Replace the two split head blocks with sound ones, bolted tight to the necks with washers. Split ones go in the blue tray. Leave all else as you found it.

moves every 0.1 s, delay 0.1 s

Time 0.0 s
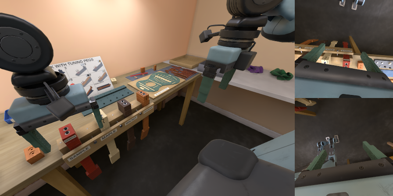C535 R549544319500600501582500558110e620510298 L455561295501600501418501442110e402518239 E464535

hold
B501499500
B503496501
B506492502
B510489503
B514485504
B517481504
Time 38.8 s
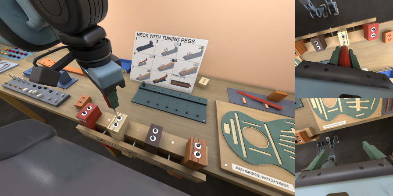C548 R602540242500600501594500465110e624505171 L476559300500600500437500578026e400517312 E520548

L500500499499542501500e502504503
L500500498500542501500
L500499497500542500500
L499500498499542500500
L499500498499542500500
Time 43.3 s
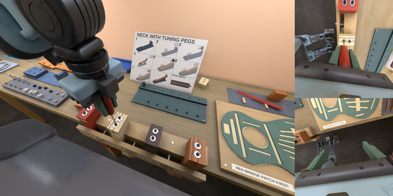C548 R602540242500600501594500465110e624505171 L475562296499600500545500589026e400516311 E520548

L501501500500447499500
L501501500500447499500e497491494
L501501500500448500500
L501501500501448500500e498490495
L500501500501447499500e498497497
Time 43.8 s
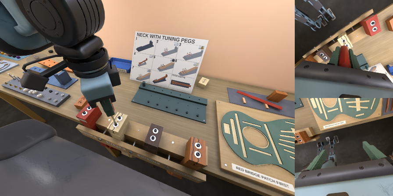C548 R602540242500600501594500465110e624505171 L475562296499600500451499587026e399511308 E520548

L500501501501447499500
L500501501500447499500
L500501501500448499500e499502500
L500501500501447500500
L500501500501447500500e500502501
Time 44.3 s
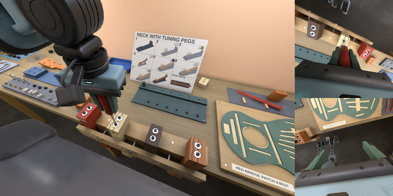C548 R602540242500600501594500465110e624505171 L474562296500600500400500507026e398509307 E520548

L500501500501447500500
L499501500501447499500
L499500500501452499500
L500498500500474500500e499490494
L500495500500501500500
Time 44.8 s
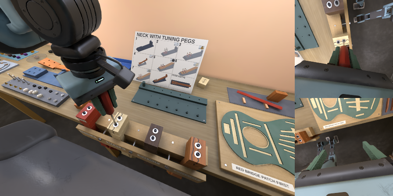C548 R602540242500600501594500465110e624505171 L474562296500600500434500425026e397508306 E520548

L500495500500527500500
L500498500500545500500
L501500501499552501500e503509507
L501500501499554501500
L501499500499554500500
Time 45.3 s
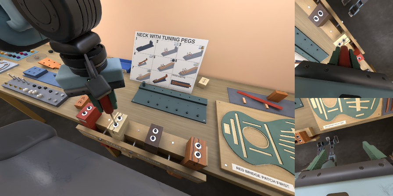C548 R602540242500600501594500465110e624505171 L474560296500600500402500481026e398509307 E520548

L500499500500553500500e501509506
L500500500500554500500
L501501500499553500500
L501501500499554500500e503510505
L500499500500554500500
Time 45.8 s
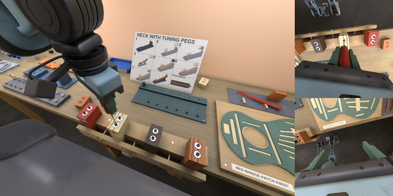C548 R602540242500600501594500465110e624505171 L475561296500600500431500573026e399515311 E520548

L500499499500554500500
L500500499499553500500e503507504
L500500499499554501500
L500500500500554500500
L500501500500554500500
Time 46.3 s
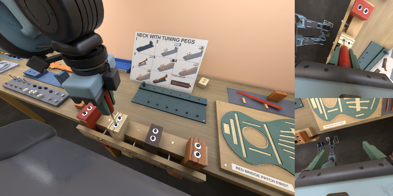C548 R602540242500600501594500465110e624505171 L475561296500600500525500597026e401520313 E520548

L499500500500553500500e503510504
L499500499499553501500
L500500499499554501500
L500500500499554500500e503511504
L499499500500553500500
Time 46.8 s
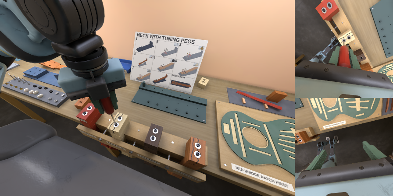C548 R602540242500600501594500465110e624505171 L475561295500600500595500531026e403527316 E520548

L499499500500553500500e503510504
L500499500499553500500
L500501501499554500500e505511503
L499501501500554500500
L500500500500553500500e503503501
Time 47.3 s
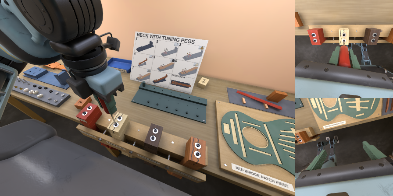C548 R602540242500600501594500465110e624506171 L474561296500600500577500436026e405533318 E520548

L500500500499550501500e501498500
L500500500499532500500
L500503500500512500500e497496498
L499504500
L500503500e496495498
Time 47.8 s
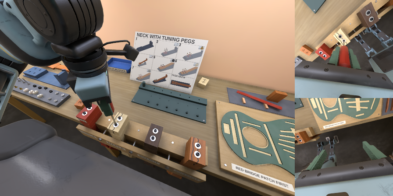C548 R602540242500600501594500465110e624506171 L474562296500600500529500404026e405533318 E520548

Le497496499
hold
L499501500500500500500
hold
L500501500500498500500
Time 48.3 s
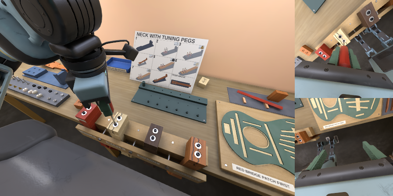C548 R602539242500600501594500465110e624505171 L474561295500600500529500404026e403531317 E520548

Re501500500 L500501500500480500500e495486495
L500501500500458500500
L500501500501447500500e495484494
L501501499501446500500
L501501500500446500500e497488495
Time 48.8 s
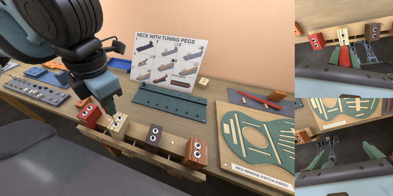C548 R602540242500600501594500465110e625506171 L474563296500600500579500439026e401526315 E520548

L501501500500446500500
L500501499500445500500
L501501499501445500500e497489496
L501501500500445500500
L501501500500446500500
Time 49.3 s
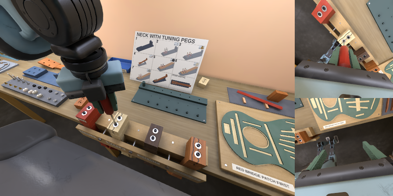C548 R602540242500600501594500465110e624506171 L474562295500600501593500536026e400520313 E520548

L501501500500447499500e497491495
L501501500500447499500
L501501500500447499500
L501501500500446499500
L501501500500445500500
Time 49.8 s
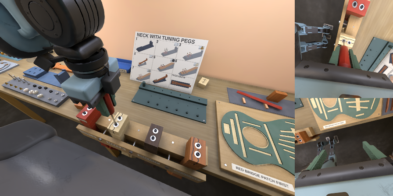C548 R602540242500600501594500465110e625506171 L475562296500600500521500598026e399515310 E520548

L501501500500445500500e498490495
L501501500501446499500
L500501500501446499500
L500501500500446499500e497491493
L500501501500445499500
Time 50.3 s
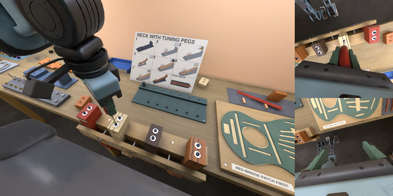C548 R602540242500600501594500465110e625506171 L475562296500600501427499569026e398510308 E520548

L500501500500446500500e499489493
L500501500501447500500
L500501500501447500500e499496497
L500501500500448499500e499504501
L500501500500448499500
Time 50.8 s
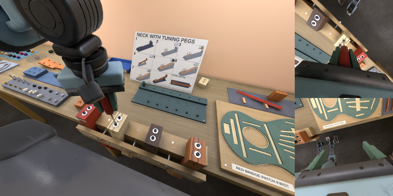C548 R602540242500600501594500465110e624505171 L474562296500600500403500476026e398505305 E520548

L500501500501447500500
L500499499501463500500e500490493
L500496500500489500500
L500495500499517500500e499499499
L500496500499539500500e500505504
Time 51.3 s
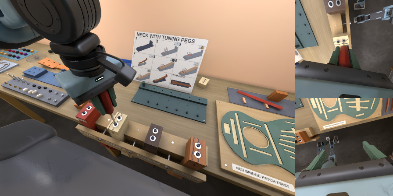C548 R602540242500600501594500465110e624505171 L474561296500600500431500428026e397503303 E520548

L501499500500550500500e501509507
L501500501500553500500
L501500501499554500500
L500499500499553500500e501510506
L500500500499554500500
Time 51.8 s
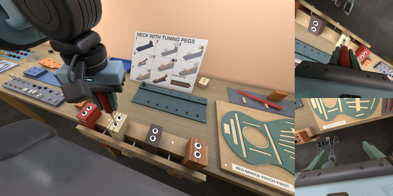C548 R602540242500600501594500465110e624505171 L475560296500600500401500513026e398508306 E520548

L501500500500554500500
L501500500500553500500e503509506
L500500499500553500500
L500500499499554501500e502507505
L500500499499554501500
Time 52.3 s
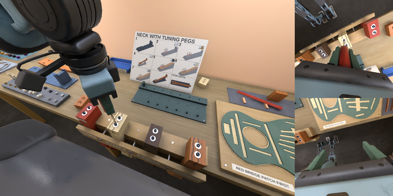C548 R602540242500600501594500465110e624505171 L475560296500600500458500591026e399513309 E520548

L500500500500554500500
L500500500500554500500
L500500500499554500500e502510505
L500500499499554500500
L499500499500553500500
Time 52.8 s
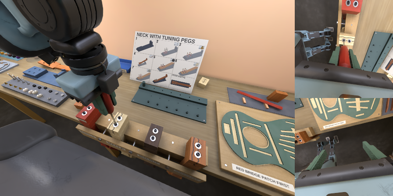C548 R602540242500600501594500465110e624505171 L475560295500600500554500584026e400519312 E520548

L499500500500554500500e502509504
L500500500499554501500
L500499500499554501500
L500500500500554500500e503510504
L499500500500554499500
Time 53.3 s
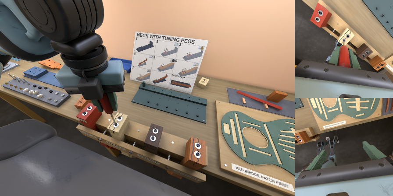C548 R602540242500600501594500465110e624506171 L474561295500600500600500499026e402525315 E520548

L499500500499553500500
L499500501499554501500e505510504
L500500501500554501500
L500499500500554500500
L500501500499540500500e502507502
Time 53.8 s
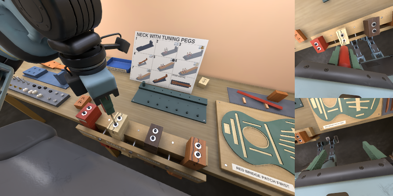C548 R602540242500600501594500465110e624505171 L474560295500600500553501415026e404530317 E520548

L500503500499518500500
L500503500500504500500e497496498
L500503500e495495498
L500502500e496495498
Le498497499
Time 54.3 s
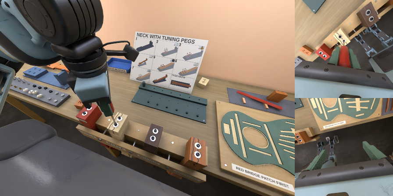C548 R602540242500600501594500465110e624505171 L474561295500600500528500404026e404531317 E520548

hold
hold
L500501500500477500500e494486494
L500501500501454500500
L500501499501445500500e494485494
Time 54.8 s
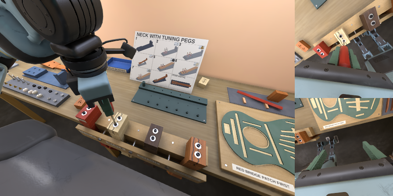C548 R602540242500600501594500465110e624505171 L474561295500600500550500413026e403528316 E520548

L500501499501445500500
L500501500500446500500
L501501500500446500500e496490496
L501501500500446500500
L501501499501445500500e497487495
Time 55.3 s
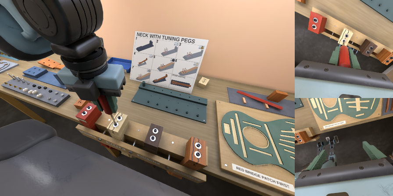C548 R602540242500600501594500465110e624505171 L474562295500600500600500497026e401521313 E520548

L501501500501445499500
L501501500500445499500
L501501500500447499500
L501501500500447499500
L501501500500447499500
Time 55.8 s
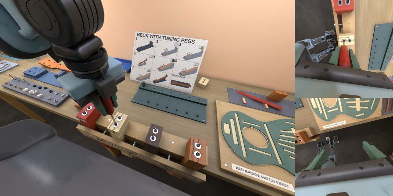C548 R602540242500600501594500465110e625506171 L475562296500600501556500583026e400517311 E520548

L501501500500446499500e498492495
L501501500500445499500
L501501500500445499500e498489493
L501501500500446499500
L501501500500445499500
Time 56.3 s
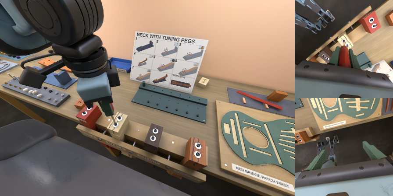C548 R602540242500600501594500465110e624505171 L475562296500600500458499591026e399511308 E520548

L501501500500446499500e498490494
L500501500500446499500
L500501500500447499500
L500501500500447500500
L500501500500448500500e500499499
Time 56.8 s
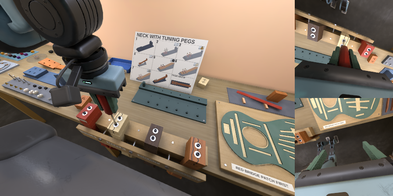C548 R602540242500600501594500465110e625506171 L474562296500600500401500513026e398507305 E520548

L500501500501448500500
L500501500501447500500
L500501500500447499500
L500499500500466499500e498492493
L500496500500492500500
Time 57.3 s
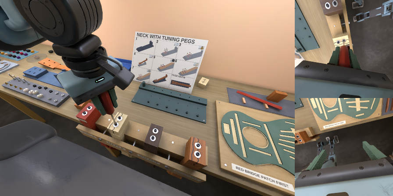C548 R602540242500600501594500465110e625506171 L474562296500600500432500427026e397504304 E520548

L501495500500520500500
L501496500500541500500e501506505
L500499500499551500500e501509506
L500500500499553500500
L501500501500553500500
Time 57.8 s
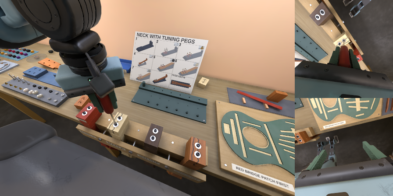C548 R602540242500600501594500465110e624505171 L474560296500600500403500475026e397504304 E520548

L501499501500554500500e502509507
L500500500499554500500
L500500499499554500500
L500500499500554501500e503509506
L501500500500554500500
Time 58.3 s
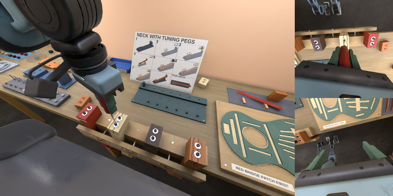C548 R602540242500600501594500465110e625506171 L475560296500600500427500569026e398511308 E520548

L500500499499553500500e502509505
L500500500499553500500
L500500500500554500500
L500500500500554500500e503510505
L500499499500553500500
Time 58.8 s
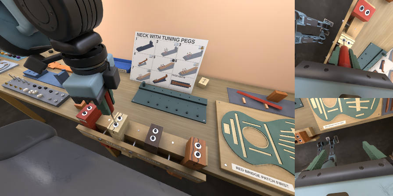C548 R602540242500600501594500465110e624506171 L475560296500600500519500598026e400517311 E520548

L500499499500554500500e503508504
L499500500500554501500
L499500500499554501500
L500500500499554500500e503511505
L500500500499553500500
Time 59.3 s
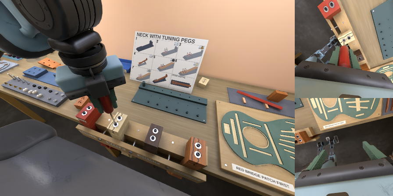C548 R602540242500600501594500465110e624505171 L474560295500600500593500536026e401522314 E520548

L499500500500553500500e503508503
L499501500500554500500
L499500500500554500500
L500500500499553501500e505511505
L500500501499553501500
